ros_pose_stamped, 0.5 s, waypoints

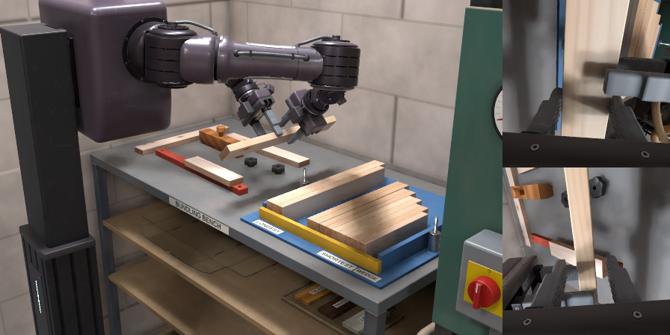R 532 -5 174, -6 70 -71, 5 -70 -71, 43. L 496 13 161, 6 -71 -71, 6 -70 71, 49. Base. Camera -490 -1245 685, 55 76 -36, 81 -59 -1
right_pose: {position: {x: 0.5316, y: -0.0052, z: 0.1738}, orientation: {x: -0.923, y: -0.036, z: 0.017, w: 0.383}}
right_gripper: {position: 0.0426}
left_pose: {position: {x: 0.4961, y: 0.0133, z: 0.1611}, orientation: {x: 0.923, y: 0.040, z: 0.015, w: 0.383}}
left_gripper: {position: 0.0494}
base: {forward: 0.0000, left: 0.0000, turn_left: 0.000}

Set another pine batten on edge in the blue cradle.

right_pose: {position: {x: 0.5315, y: -0.0055, z: 0.1730}, orientation: {x: -0.923, y: -0.036, z: 0.016, w: 0.383}}
right_gripper: {position: 0.0146}
left_pose: {position: {x: 0.4960, y: 0.0130, z: 0.1624}, orientation: {x: 0.923, y: 0.039, z: 0.015, w: 0.383}}
left_gripper: {position: 0.0397}
base: {forward: 0.0001, left: 0.0000, turn_left: 0.000}
